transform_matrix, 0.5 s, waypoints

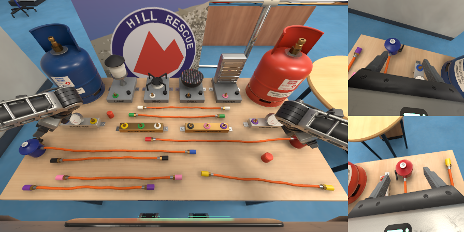R 370 -484 856, 7 -73 -68, -99 -10 0, 90. L 403 483 874, -2 79 -62, 100 2 0, 92. Base. Head 0 54. Camera 113 0 1324, 58 0 -81, 0 -100 0
right matrix: 0.073 -0.995 0.074 0.370 -0.675 -0.104 -0.730 -0.484 0.734 0.004 -0.679 0.856; gripper: 0.090
left matrix: -0.012 1.000 -0.016 0.403 0.616 0.020 0.788 0.483 0.788 0.000 -0.616 0.874; gripper: 0.092
base: 0.000 0.000 0.000
head: 0.001 0.949

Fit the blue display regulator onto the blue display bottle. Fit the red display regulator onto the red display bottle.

right matrix: -0.006 -1.000 -0.002 0.384 -0.658 0.006 -0.753 -0.511 0.753 -0.003 -0.658 0.836; gripper: 0.094
left matrix: -0.200 0.940 -0.275 0.356 0.547 0.340 0.765 0.544 0.813 0.003 -0.582 0.833; gripper: 0.095
